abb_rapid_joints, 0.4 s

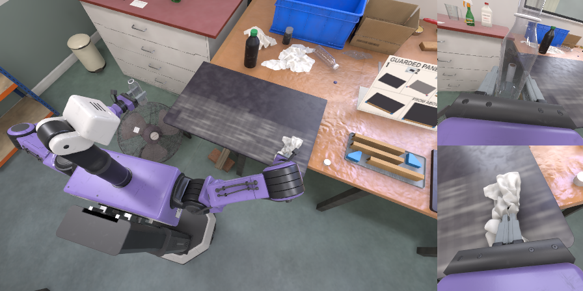R joints 165 48 -45 118 -48 27 166, 426 -566 856, 70 -20 -68, -28 -96 0, 3. L joints 86 85 68 124 -49 31 114, 568 283 963, 94 -31 -14, -31 -95 0, 50. Torso joints 718. Base. Camera -50 -372 1823, 42 15 -90, 27 -96 -4
T_ROB_R: MoveAbsJ [164.5,48.4,-45.1,118.0,-47.5,27.4,165.9], vmax, fine, tool0;
T_ROB_R: g_MoveTo 3.2;
T_ROB_L: MoveAbsJ [86.4,84.8,67.8,123.7,-49.4,30.6,114.3], vmax, fine, tool0;
T_ROB_L: g_MoveTo 49.8;
Set_torso [718.3];
Set_base [0.0,0.0,0.0];

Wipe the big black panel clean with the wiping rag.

T_ROB_R: MoveAbsJ [154.2,41.1,-27.2,129.3,-43.7,31.7,156.3], vmax, fine, tool0;
T_ROB_R: g_MoveTo 0.0;
T_ROB_L: MoveAbsJ [86.5,84.7,67.8,123.6,-49.1,30.5,114.2], vmax, fine, tool0;
T_ROB_L: g_MoveTo 44.0;
